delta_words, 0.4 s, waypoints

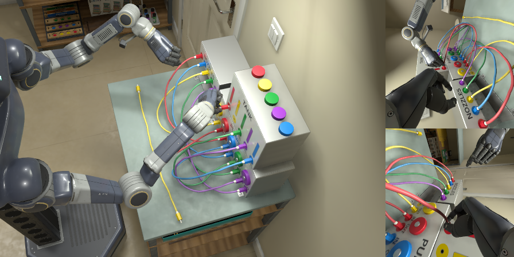R 163 1109 726, 66 72 21, -30 0 95, 0, tips 16 39 125, 16 57 126, 7 45 63, -10 43 56, -22 42 51. L 7 1073 917, 70 67 26, -34 0 94, 9, tips 15 -30 124, 15 -64 125, 7 -43 74, -10 -40 66, -21 -39 59. Base. Camera 2194, 5 87 50, 100 -6 0

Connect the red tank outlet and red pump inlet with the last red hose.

R right 19 down 2 tipaway 0 open 1t503530486i506470485m500500500r500500500l500499501 L right 1 down 1 tipright 1 open 1t500500500i500499500m500500499r500500499l500500499 B501500500
